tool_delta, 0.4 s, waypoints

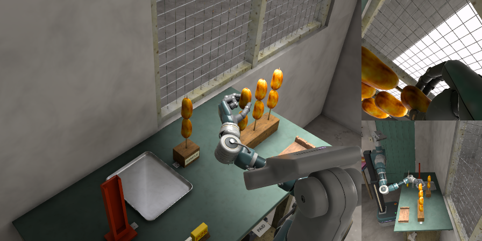R 214 827 1019, 72 -15 68, -69 -2 73, 29, tips 15 25 124, 24 70 125, 6 68 125, -10 43 56, -22 42 51. Base. Camera 1930, 0 67 74, 100 0 0

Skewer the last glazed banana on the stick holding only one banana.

R513499497500499499502t500499500i500501500m500501500r500499500l500500500 B500500500
